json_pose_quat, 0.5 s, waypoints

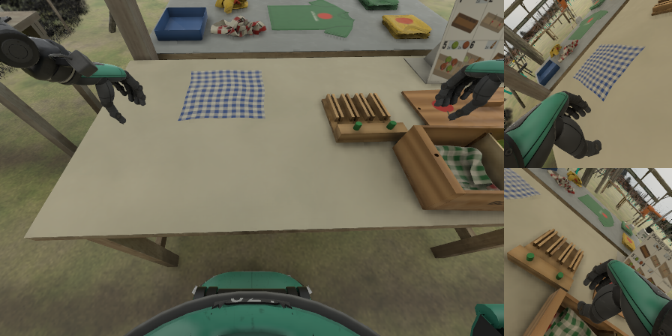R 505 -463 150, 1 0 -100, 100 2 1, 31, tips 15 24 124, 21 70 125, 4 69 125, -12 71 121, -28 72 109. L 527 304 128, -1 0 -100, -95 31 1, 56, tips 15 -11 125, 21 -83 126, 4 -82 126, -12 -83 122, -28 -85 109. Base. Head 0 49. Camera 136 0 452, 55 0 -83, 0 -100 0
{"right": {"position": [0.505, -0.463, 0.150], "rotation": [0.003, 0.699, 0.715, 0.002], "gripper": 0.031, "thumb": [0.015, 0.024, 0.124], "index": [0.021, 0.070, 0.125], "middle": [0.004, 0.069, 0.125], "ring": [-0.012, 0.071, 0.121], "little": [-0.028, 0.072, 0.109]}, "left": {"position": [0.527, 0.304, 0.128], "rotation": [0.005, 0.587, -0.810, -0.003], "gripper": 0.056, "thumb": [0.015, -0.011, 0.125], "index": [0.021, -0.083, 0.126], "middle": [0.004, -0.082, 0.126], "ring": [-0.012, -0.083, 0.122], "little": [-0.028, -0.085, 0.109]}, "base": [0.000, 0.000, 0.000], "head": [-0.001, 0.849]}

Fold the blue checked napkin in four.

{"right": {"gripper": 0.032, "thumb": [0.015, 0.023, 0.124], "middle": [0.004, 0.070, 0.125], "little": [-0.028, 0.071, 0.109]}, "left": {"position": [0.527, 0.304, 0.129], "thumb": [0.015, -0.012, 0.125], "index": [0.021, -0.082, 0.126], "ring": [-0.013, -0.084, 0.122], "little": [-0.027, -0.085, 0.109]}, "base": [0.061, 0.041, 0.035]}
